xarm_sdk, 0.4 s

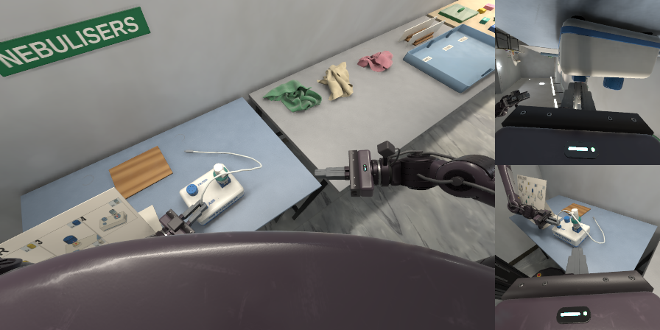R 344 -206 1055, 21 87 -45, 97 -23 0, 0. L 308 149 903, 76 -63 -15, 64 77 -1, 12. Base. Camera 115 -2 1527, 49 -1 -87, -2 -100 0
right.set_servo_cartesian([344.3, -205.9, 1055.4, 179.7, -63.3, 76.7])
right.set_gripper_position(0)
left.set_servo_cartesian([307.9, 149.4, 903.3, -178.0, 81.3, 142.0])
left.set_gripper_position(94)
base.move(0.0, 0.0, 0.0)

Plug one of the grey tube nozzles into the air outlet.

right.set_servo_cartesian([344.8, -206.0, 1055.3, 179.9, -63.3, 76.6])
left.set_servo_cartesian([305.0, 147.7, 890.7, -177.8, 78.5, 155.0])
left.set_gripper_position(4)
base.move(-0.1, 0.2, 0.0)
